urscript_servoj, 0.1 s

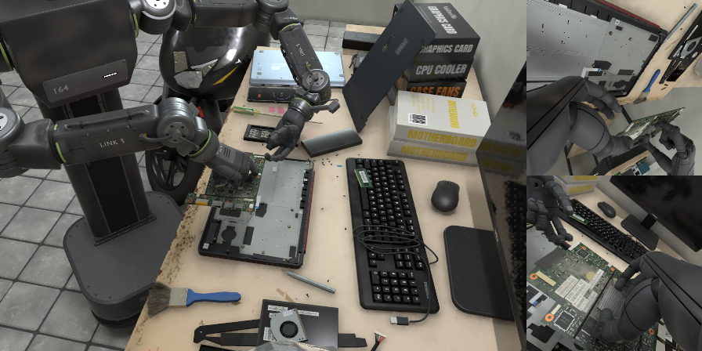R joints 85 5 -84 75 78 -56 24, 535 159 166, -14 10 -99, 64 77 -1, 19, tips 15 17 92, 14 59 92, 5 38 52, -8 37 47, -19 35 43. L joints 50 80 -67 95 -27 53 -93, 491 284 166, 31 -93 22, -7 21 97, 32, tips 13 -17 105, 20 -62 105, 5 -62 105, -8 -34 56, -18 -33 50. Torso joints 642. Camera 1103 -155 798, -60 40 -69, 56 83 1
servoj([1.4749, 0.0787, -1.4710, 1.3073, 1.3655, -0.9858, 0.4228]) # right
rq_move(195) # right
set_thumb([0.015, 0.017, 0.092]) # right
set_index([0.014, 0.059, 0.092]) # right
set_middle([0.005, 0.038, 0.052]) # right
set_ring([-0.008, 0.037, 0.047]) # right
set_little([-0.019, 0.035, 0.043]) # right
servoj([0.8684, 1.3924, -1.1720, 1.6642, -0.4663, 0.9266, -1.6206]) # left
rq_move(152) # left
set_thumb([0.013, -0.017, 0.105]) # left
set_index([0.020, -0.062, 0.105]) # left
set_middle([0.005, -0.062, 0.105]) # left
set_ring([-0.008, -0.034, 0.056]) # left
set_little([-0.018, -0.033, 0.050]) # left
set_torso([0.642])

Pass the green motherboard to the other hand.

rq_move(242) # right
set_thumb([0.015, 0.028, 0.087]) # right
set_index([0.016, 0.047, 0.087]) # right
set_middle([0.005, 0.038, 0.053]) # right
servoj([0.8688, 1.3912, -1.1718, 1.6620, -0.4661, 0.9272, -1.6207]) # left
rq_move(151) # left
set_middle([0.006, -0.062, 0.105]) # left
set_ring([-0.009, -0.034, 0.056]) # left
set_little([-0.018, -0.032, 0.050]) # left
